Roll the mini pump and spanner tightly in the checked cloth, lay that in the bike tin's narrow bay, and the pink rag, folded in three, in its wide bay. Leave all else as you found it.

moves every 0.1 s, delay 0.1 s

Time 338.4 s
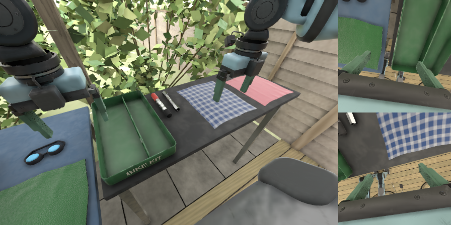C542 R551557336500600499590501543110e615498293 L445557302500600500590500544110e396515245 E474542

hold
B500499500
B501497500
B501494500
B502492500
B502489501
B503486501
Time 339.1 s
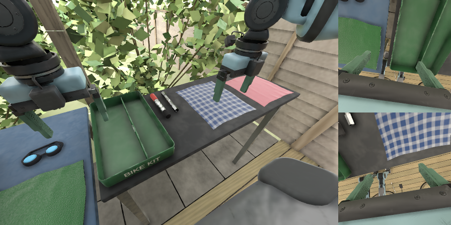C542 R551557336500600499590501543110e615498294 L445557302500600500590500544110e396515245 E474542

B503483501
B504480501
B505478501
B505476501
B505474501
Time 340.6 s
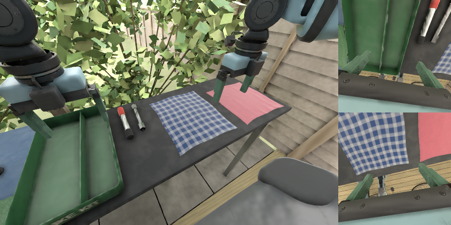C542 R551557336500600499590501543110e616498294 L445557302500600500590500544110e397515246 E474542

B508461502
B508461502
B508461502
B508462502
B508462501
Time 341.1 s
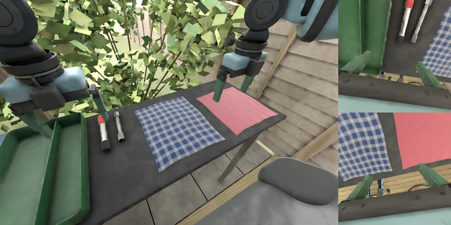C542 R551557336500600499590501543110e616498294 L445557302500600500590500544110e397515246 E474542

B508463501
B508464502
B507465502
B507466501
B507468501
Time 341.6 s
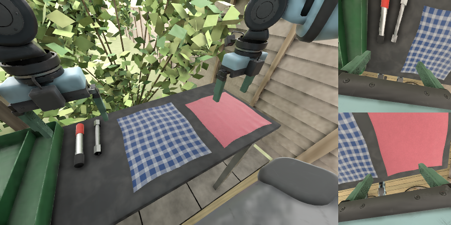C542 R551557336500600499590501543110e616498294 L445557302500600500590500544110e397515246 E474542

B506470502
B506472502
B505473501
B505476501
B505478501
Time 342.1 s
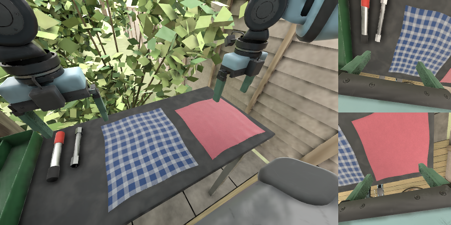C542 R551557336500600499590501543110e616498294 L445557302500600500590500544110e397515245 E474542

B504480501
B503483501
B503486501
B502489500
B502491500
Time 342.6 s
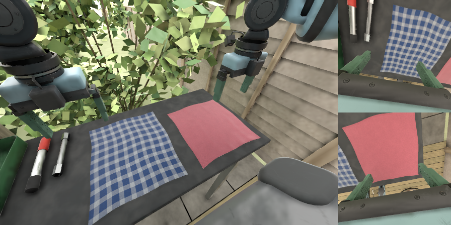C542 R551557336500600499590501543110e615498293 L445557302500600500590500544110e396515245 E474542

B501494500
hold
hold
hold
hold
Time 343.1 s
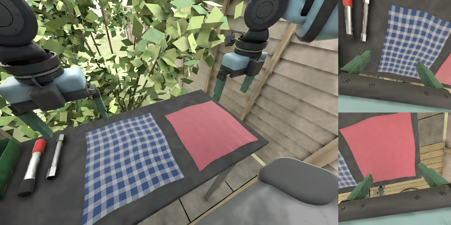C542 R551557336500600499590501543110e615498293 L445557302500600500590500544110e396515245 E474542

hold
E502501
E519504
E548510
E578517
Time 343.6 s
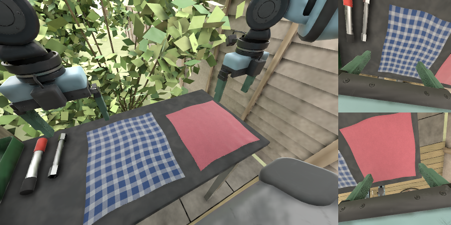C543 R555557334500600499592501539110e617498288 L448557304500600500591500540110e396514249 E476543

E595521
E591521
E566515
hold
hold
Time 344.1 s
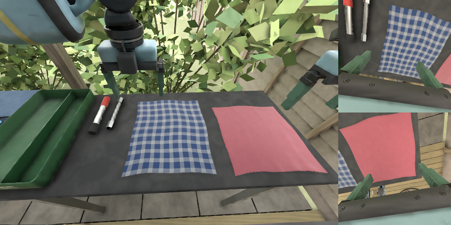C548 R594555303499600500600501497110e631496235 L484555321500600500600500498110e414513292 E501548

hold
hold
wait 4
R501500499
R503499498
R505499498
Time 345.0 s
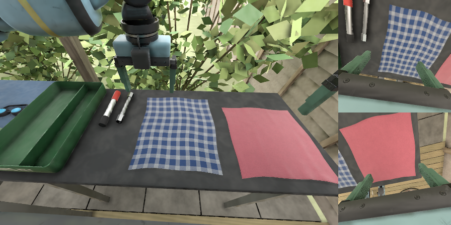C549 R596555300499600500600501494110e631497231 L487555321500600500600500495110e416512295 E503549

R508499497501501500500
R509499495e504502490
R510498494501501500500e504502489
R511498494501501501500e505504488
R513499493501501501500e506506486
